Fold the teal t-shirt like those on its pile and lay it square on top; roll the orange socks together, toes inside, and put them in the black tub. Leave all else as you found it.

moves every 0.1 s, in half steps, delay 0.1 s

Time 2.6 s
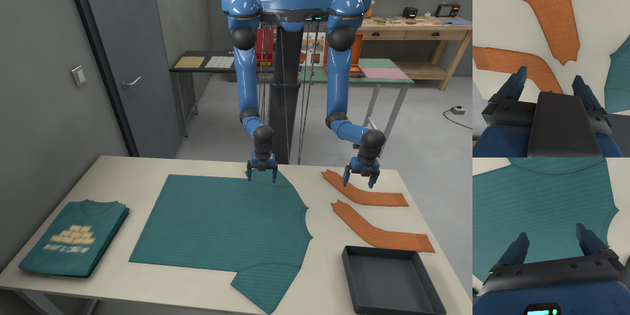C538 R526693462500600500599500488094e515658537 L626695453500600500401500512094e619660529

hold
B499498500
B497492500
B495484500
B492476500
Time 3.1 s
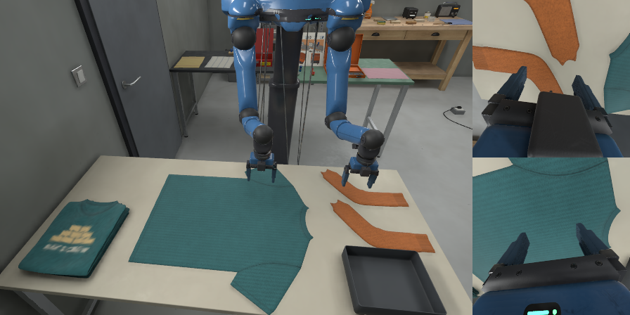C538 R525693462500600500599500488094e514658538 L624695454500600500401500512094e618660530

B490468501
L494496503 B488462501
B486457501
B484453500
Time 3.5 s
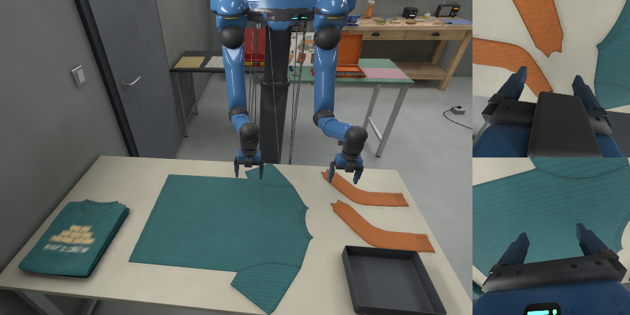C538 R510693469500600500599500488094e501658543 L610695461500600500401500512094e606660536

B483450501
B483448501
B483447501
B483448501
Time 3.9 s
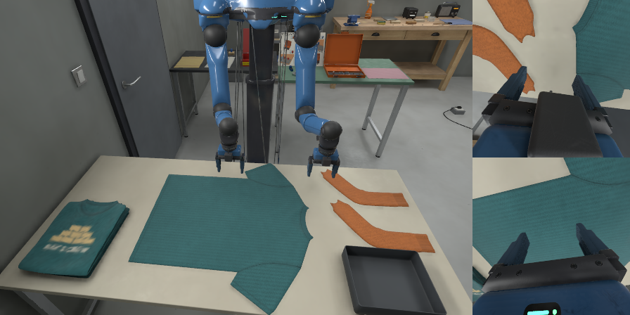C538 R489693479500600500599500489094e481658553 L589695471500600500401500511094e585660545

B483450501
B484453500
B486457500
B488463501
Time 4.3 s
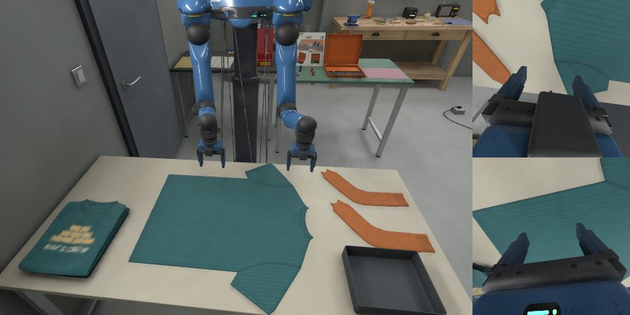C538 R468693488500600500599500489094e459658563 L568695481500600500401500511094e564660555

B490469501
B492476500
B495484500
B497492500
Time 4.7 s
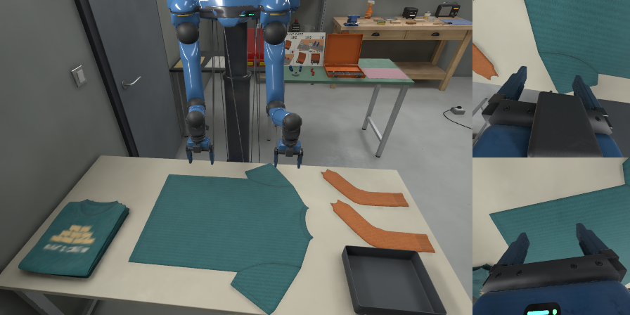C538 R456693494500600500599500489094e446658569 L556695486500600500401500511094e550660562

hold
hold
hold
hold
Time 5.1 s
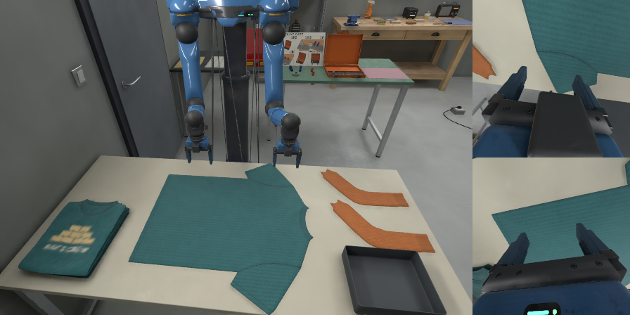C538 R456693494500600500599500489094e444658570 L556695487500600500401500511094e549660563

hold
R480500504496500500496 L491500513496500500497
R462504507494500500491 L484504525494500500491
R449508512492500501500 L477508536492500501500
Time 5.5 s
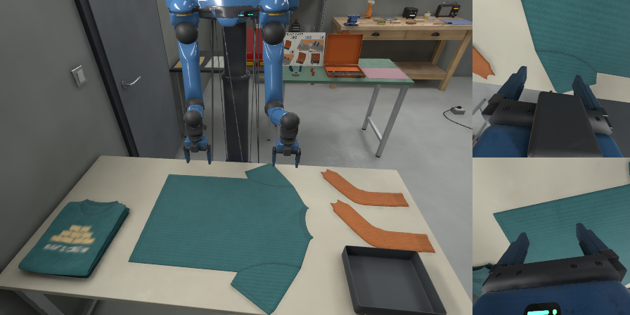C538 R453694495500600498599500489094e444659571 L554695488500600498401500511094e548661564

R441512513490500501485 L473512542488500501484
R435516513488500501500 L472520546486500501500
R431524513486500501492 L470524549486500501486
R431532513486500503500 L470530549486500501500
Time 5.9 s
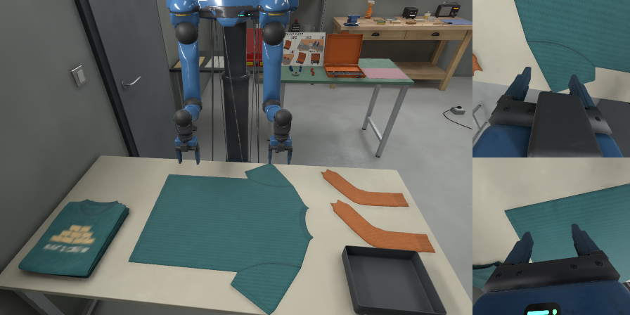C538 R440697497500600490599499489070e439662578 L549699498499599489401500511071e546665578

R435538511486500503492 L472536546486498503492
R443542511484498501500 L473540544484498503500
R449546510484498501493 L477542542484500501495
R455546510484500503500 L481542538484500501500
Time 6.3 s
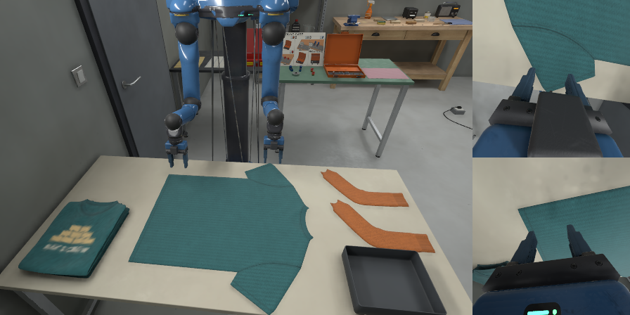C538 R426706500499598479600499490055e436664588 L542707508498598478401500510057e545667596

R462546507486500503500 L484544531486500501500
R470548506488500503500 L486544525490500501500
R478548504490500501496 L490544521492500503500
R486544503492500501500 L493540517492500503500
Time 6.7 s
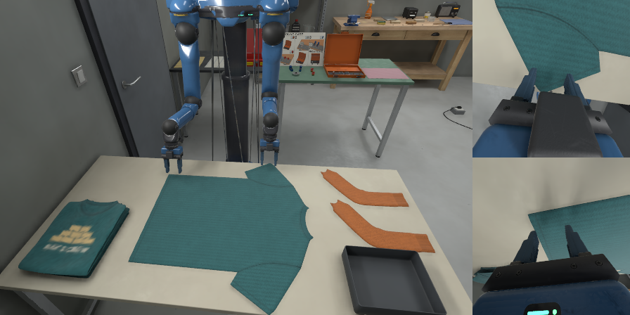C538 R418716501497595470600500490050e436666596 L539716514497595469400500510057e547665611

R490534501492502501500 L495532512494500500497
R494520502 L496518506
L498506502498500500500
R500500500 L500500500
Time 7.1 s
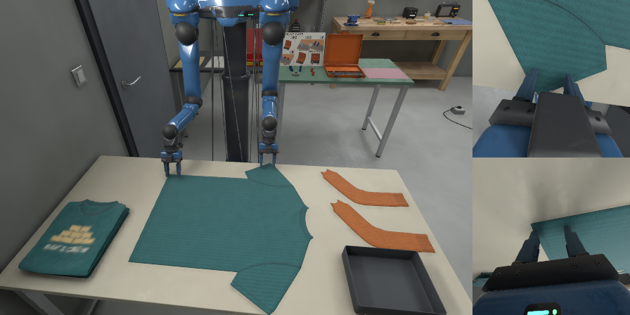C538 R416722502497594466599499489050e436666599 L538722517497594466400500510054e547664616

hold
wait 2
R500502500 L500502500
R502504500 L500504500
R502504500 L502508500
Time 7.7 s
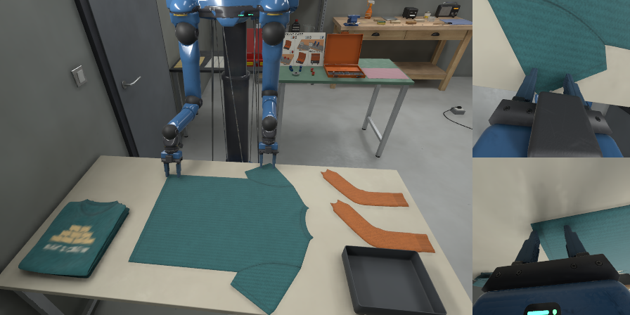C538 R416723502497594466599499489050e436666600 L538723517497594466400500510054e547664616

R502504500 L502508500
R502504500 L500508500
R502504500 L500508500
R502504500
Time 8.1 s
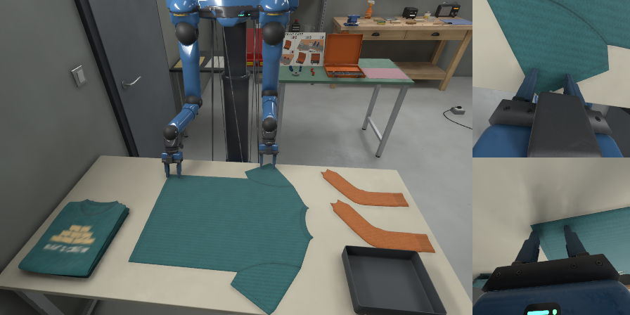C538 R417724502497594466599500489050e436666599 L538724516497594466400500510054e547664616

L500510500
hold
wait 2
R502504500500498500493 L500508500502500500493
R504504500 L500506500
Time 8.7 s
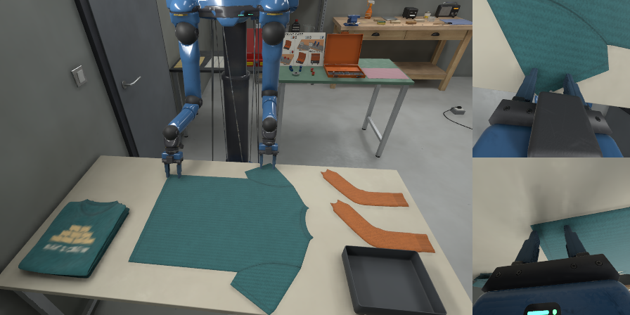C538 R417724502496594466599500489050e436666599 L538724517496594465400500510054e547664616

R506504500502500500490 L500506500500500500490
R506504500
R506504500500500498500
R506506500500500498490 L502504500502500498490
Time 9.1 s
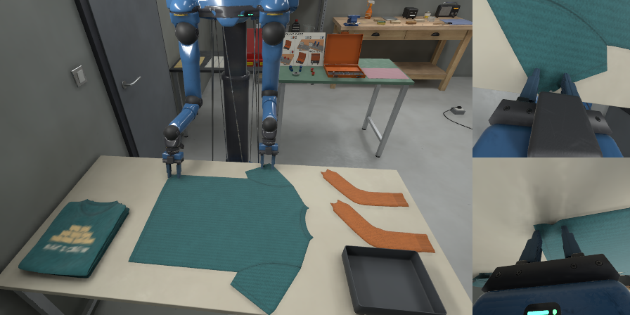C538 R418724502496594466599500490040e437666599 L538724516496594465400500510044e547664616

R506506500500500498490 L502504502502500498490
R506506500500500500494 L500506500500500500490
R506506500502500500490 L500506500500500500490
R506506500 L500506502502500500494
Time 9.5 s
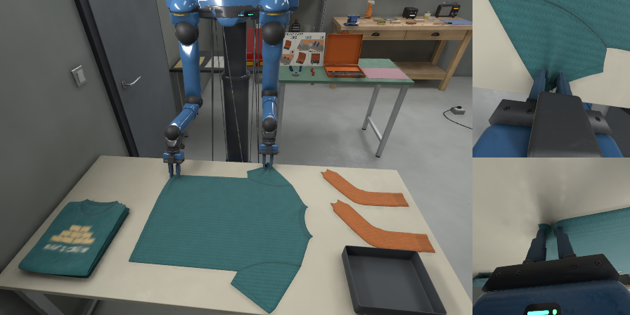C538 R419724501496594465599500490021e437666600 L538724516496594465400500510025e547664616

R506504500500500498490 L500506500502500500490
R506504500500500498490
R506506500500500500497 L502504502500500498492
R506506500
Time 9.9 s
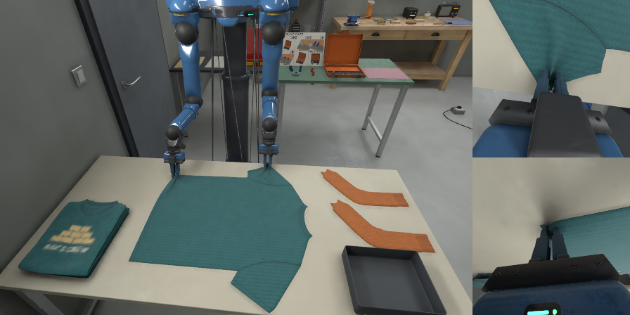C538 R419724501496594465599500490008e437666600 L538724516496594466400500510009e547664616

R506506502
R506506502502500498500
R506506500 L500506500
R504506500
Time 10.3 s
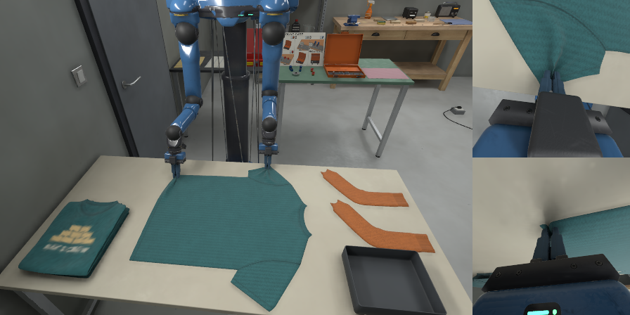C538 R420724501496594466599500490008e437666600 L538724516497594465400500510006e547664616

hold
hold
L500504500
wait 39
R502500506 L500500506502500500500
R503496514502500500500 L501496514
R503492518502500500500 L501490518502500502500
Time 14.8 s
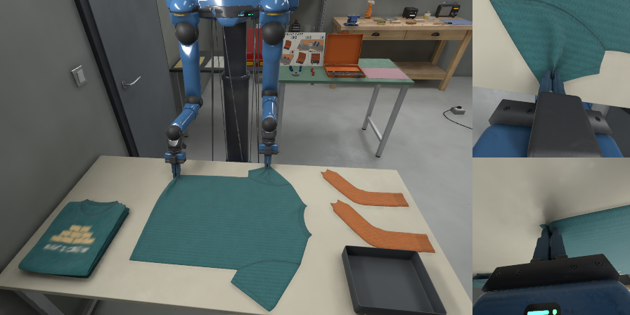C538 R421724502497594466599500490008e437666600 L538724517497594466400500510006e547664616

R504490522502500500500 L502488522502500502500
R502492526504500500500 L502488524504500500500
R502496528 L500492528
R502498530502500500500 L500494530504502500500
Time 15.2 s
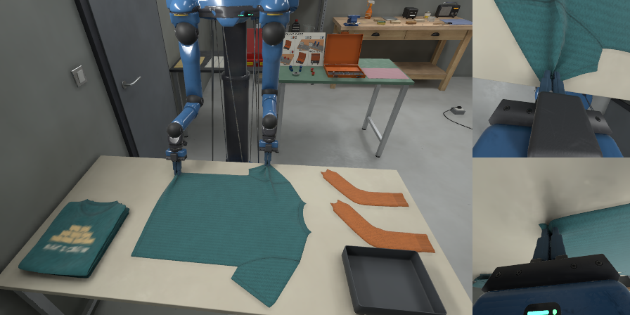C538 R421722506497595468599500490008e438666604 L539721521496595468400500510006e548663620

R505498534504500500500 L503496534
R505498536 L503496536504500500500
R505500538504500500500 L501496538
R503500540 L501496540504500500500
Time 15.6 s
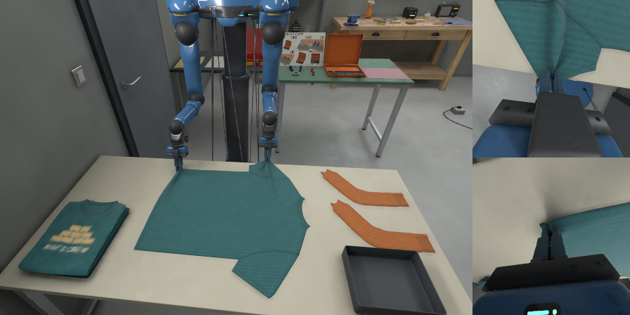C538 R422721513497595470599500490008e439667610 L539720529496595470401500511006e548661626

R503500542504500500500 L503496542504500500500
R503500544504500500500 L503496542504500500500
R503498544504500500500 L503498544504500500500
R505500544504500500500 L501498544504500500500
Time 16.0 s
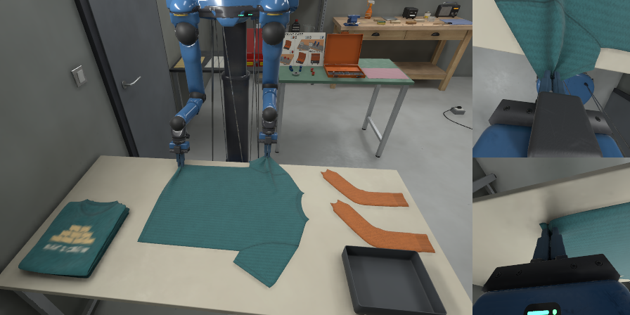C538 R423721523497596473599500490008e440666617 L540719538497596473401500510006e549658633

R505500544504500500500 L501498544504500500500
R505500544504500500500 L503498544504500500500
R503500542504500500500 L503498544
R503500540504500500500 L503498542504500500500
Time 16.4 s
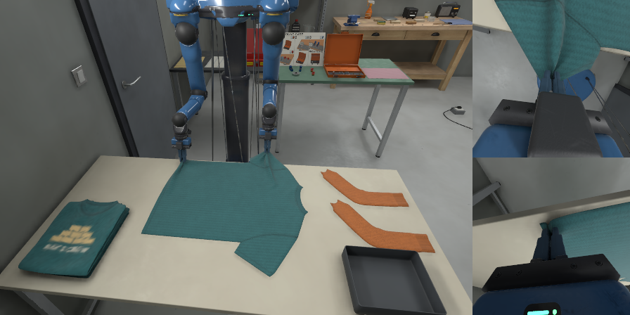C538 R424721532497597475599500490008e442665625 L540719547497597476401500510006e550654641

R505500540 L503500540
R505500536502500500500 L503500538502500500500
R503500534504500500500 L505500536502500500500
R503500532 L505498532504500500500
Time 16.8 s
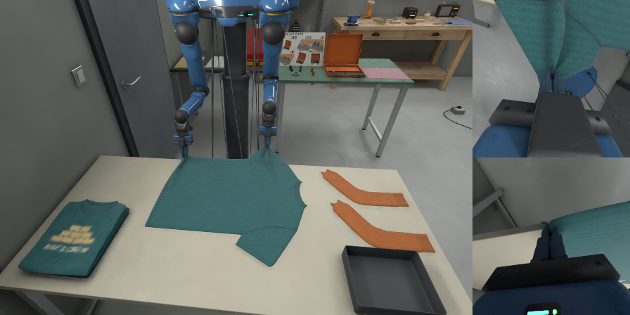C538 R425721541498597477599500490008e444663632 L541719556497597478401499510006e551650648

R502500528502500500500 L502498528
R502500524502500500495 L502500524
R501500518 L502500520502500500500
R501500510 L501500512
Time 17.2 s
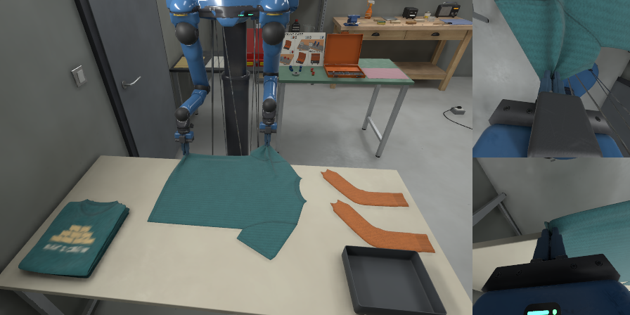C538 R426721547498598479599500490008e445661637 L542719562497598479401499510006e552646653

hold
hold
hold
hold
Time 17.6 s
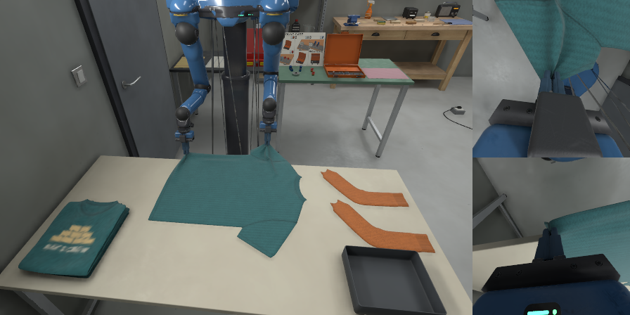C538 R426721548498598479599500490004e446661638 L542719564497598480401499510006e552645654

hold
hold
R500494500502500500500 L500488498500500498500
R500490498504500500500 L500476496502500498500
R500488496506500500500 L499470492504500500500
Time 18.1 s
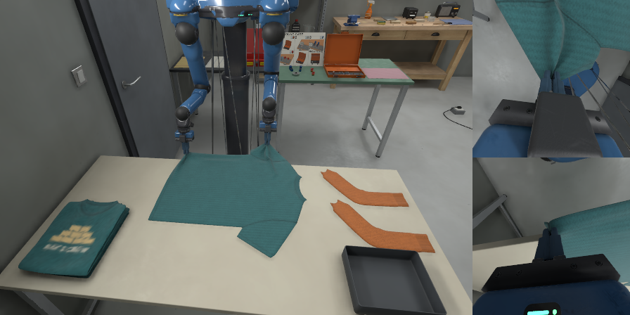C538 R426720548498598480599500490004e445661638 L542717564498598480401500510006e553645654

R500488496506500500500 L499466488506500500500
R500486496508498499500 L499462486506500500500
R500484494508498499500 L499460482506500500500
R499482492508500499500 L498458476508500499500
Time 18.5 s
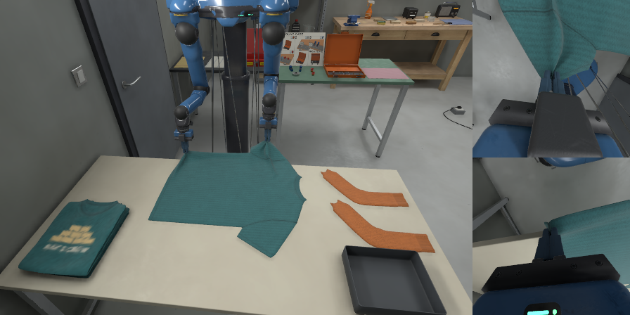C538 R426717547499599485600500490004e444662634 L541709561498599484401500510006e552648650

R497482490510500499500 L498456470508500497500
R497484486510500499500 L497454466510500497500
R499484484510500499500 L495456460510500499500
R499484484512500499500 L494456452510498499500
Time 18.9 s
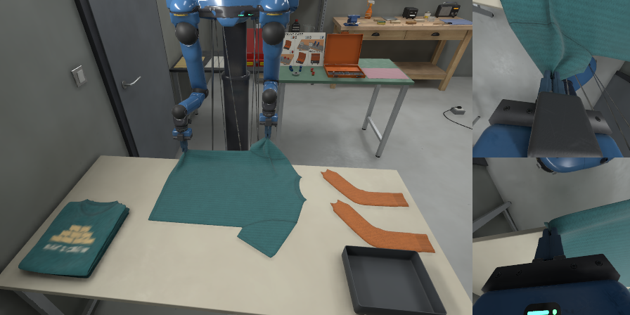C538 R426714545499600492600500490004e443664628 L541699554500600490401501510006e551655640

R499482482512500499500 L496460450510498499500
R498482478512500499500 L497476462506500500500
R496486478512500497500 L499492484
R497492488
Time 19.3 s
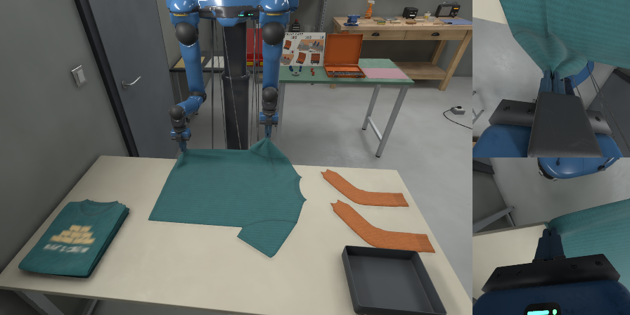C538 R425710540500600501600500490004e440666618 L540693545500600496400500510006e549662623

hold
R500498502
hold
hold
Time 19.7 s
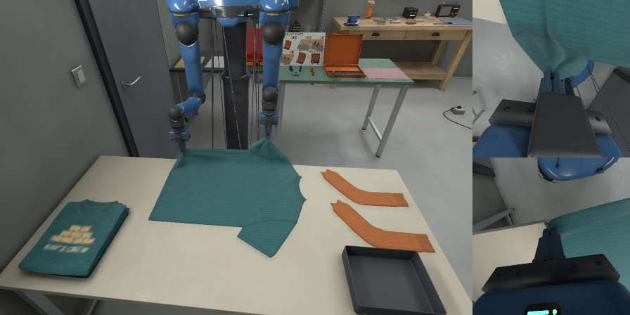C538 R425709540501600503600499490004e440666615 L540693546500600495400500510006e549662622

hold
hold
hold
hold
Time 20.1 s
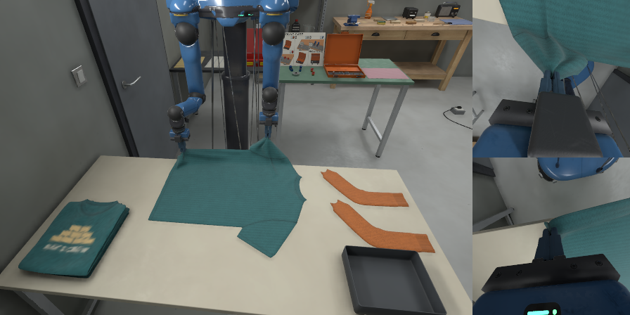C538 R425709539501600503600499490004e440666615 L540693545500600495400500510006e549662622

hold
hold
R500498496502500502500 L499494488494500500500
R499496492504500502500 L496488478488500503500
R499496488504500502500 L496486470488500503500
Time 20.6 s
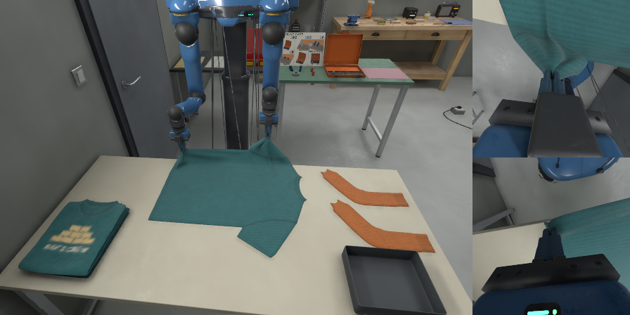C538 R425709539500600503600500490004e440666614 L540692545500600494400500510006e549663622

R499496488504500500500 L497486464488500501500
R499496486504500500500 L497486458490500501500
R497494484 L494486454492500501500
R499496482 L494488448494500500500
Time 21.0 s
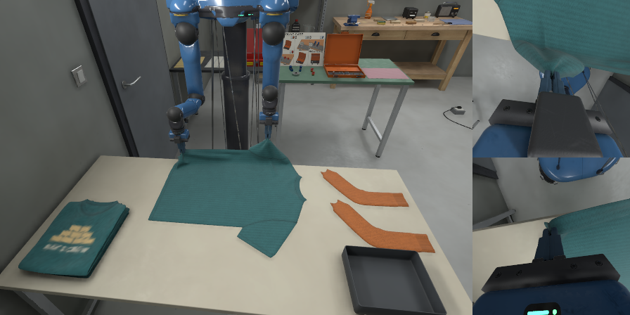C538 R425709536500600506600500490004e439667610 L539689537498599485400500510006e548664618

R498496480 L494490444494500500500
R498498480 L493494438494500500500
R496498480 L493498434494500500500
R496500478 L493502434498500500500
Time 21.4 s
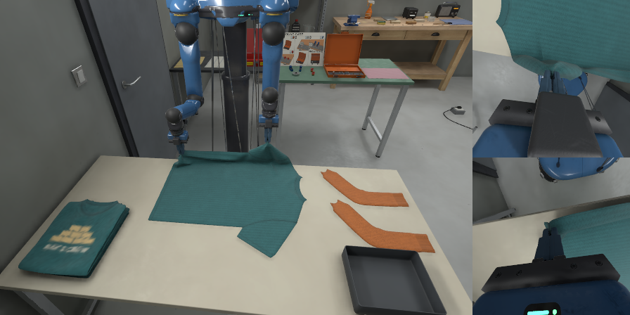C538 R424708532500600507600501490004e438666605 L537687525498598481400500510006e547666607

R496502478 L493506432
R498504476502500500500 L493512430504500500500
R498506476504500500500 L493518432508500499500
R496506478504500500500 L493524436512500499500
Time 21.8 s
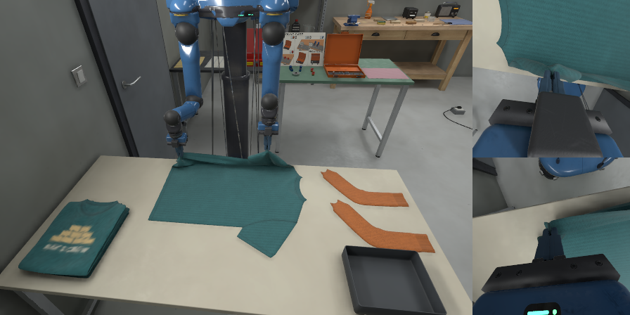C538 R423708527500600507600501490004e437666600 L536689510498598481400500510006e545666592

R496508478504500500500 L493528438514500499500
R498510480506500500500 L495532442516500499500
R499510482506500500500 L496534448518500499500
R499510482506500500500 L494536454518500499500
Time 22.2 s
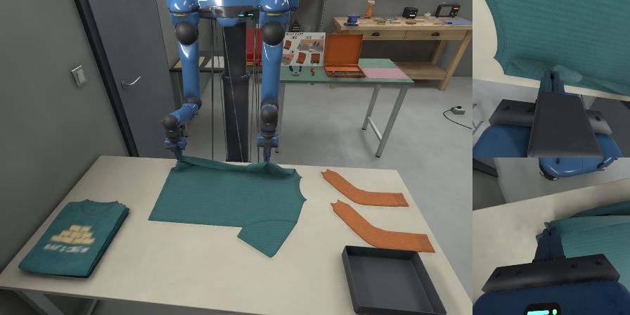C538 R423710523501599511600501490004e436665594 L534695496499600493400500510006e543664575

R497512484508500499500 L495540458520500496500
R497512486508500499500 L495540464524500496500
R499512488508500499500 L498538470526500498500
R499512490508500499500 L498538476528500498500
